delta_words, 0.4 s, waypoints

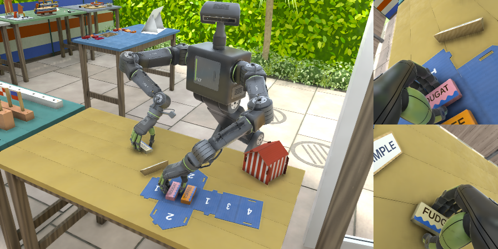R -153 762 1246, 1 100 0, -77 0 -64, 46, tips 15 18 124, 21 78 126, 4 80 125, -12 81 122, -27 83 109. L -10 759 949, 0 100 0, 95 0 -31, 31, tips 14 -24 124, 21 -70 126, 4 -70 125, -12 -69 122, -27 -67 110. Base. Camera 1578, 2 46 89, 100 -5 0

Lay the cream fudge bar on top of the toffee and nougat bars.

R down 1 close 6t500504500i500493500m500492500r500491500l500492500 L down 2 away 1 tipaway 0 close 15t500487497i500508498m500503499r500502499l500500500
